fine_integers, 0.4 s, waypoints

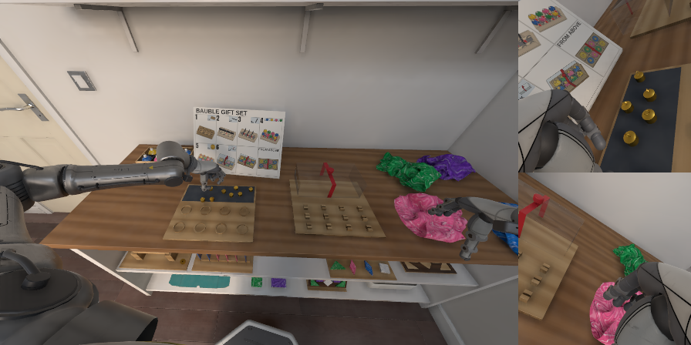R 478 -400 959, 0 0 -100, 100 0 0, 104, tips 9 -10 133, 25 112 135, 6 113 135, -11 113 131. L 580 328 837, 0 -1 -100, -83 56 0, 15, tips 16 -29 122, 18 -73 124, 7 -47 80, -11 -43 71. Base. Head 14 42. Camera 135 20 1372, 72 18 -67, 24 -97 0
47758,-40029,95859,-22206,-22215,43,10370,876,-1000,13306,2487,11226,13491,650,11269,13534,-1137,11310,13134,58023,32768,83729,14686,-27740,97,1512,1610,-2868,12202,1764,-7285,12376,704,-4713,7999,-1080,-4335,7122,0,0,0,2441,7325

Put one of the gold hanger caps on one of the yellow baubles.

47753,-40044,95855,-22207,-22214,47,10370,876,-993,13309,2491,11221,13493,655,11266,13535,-1140,11305,13136,57859,35974,83745,14673,-27738,107,1548,1597,-2890,12201,1764,-7278,12370,703,-4720,8015,-1073,-4308,7046,1,-8,0,2444,7325
